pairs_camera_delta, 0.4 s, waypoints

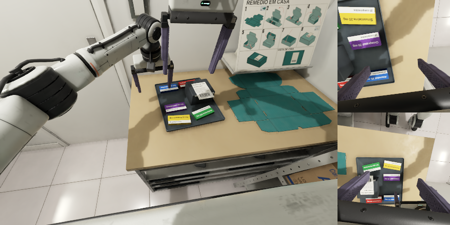R 59 -128 372, -5 63 78, -99 5 -10, 128. L -67 -119 596, -3 47 88, -98 17 -13, 128. Base. Head -8 52. Camera 1351, 0 -62 -79

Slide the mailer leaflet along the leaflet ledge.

R: position x=+6 y=-37 z=+55 rotation rx=-4.3 ry=-2.8 rz=+26.8 | L: position x=+0 y=+0 z=+0 | base forward=+0 left=+0 turn_left=+0.0 | head pan=+0.0 tilt=-0.1
